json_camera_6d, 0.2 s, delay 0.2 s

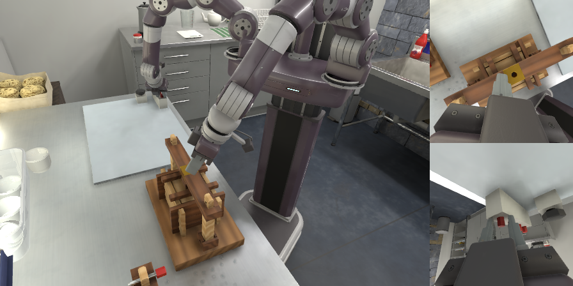R -264 -242 1339, 2 28 96, -100 -8 4, 28. L -57 65 696, -44 68 58, 18 -57 80, 0. Base. Camera 673, 4 -81 -58
{"right": {"position": [-0.264, -0.242, 1.339], "rotation": [-0.090, 0.957, -0.276, -0.996, -0.080, 0.045], "gripper": 0.028}, "left": {"position": [-0.057, 0.065, 0.696], "rotation": [-0.878, -0.462, -0.126, 0.184, -0.568, 0.802], "gripper": 0.000}, "base": [0.000, 0.000, 0.000]}

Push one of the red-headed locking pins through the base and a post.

{"right": {"position": [-0.264, -0.241, 1.339], "rotation": [-0.089, 0.957, -0.277, -0.996, -0.080, 0.045], "gripper": 0.000}, "left": {"position": [-0.058, 0.065, 0.696], "rotation": [-0.878, -0.462, -0.126, 0.184, -0.568, 0.803], "gripper": 0.000}, "base": [0.000, 0.000, 0.000]}
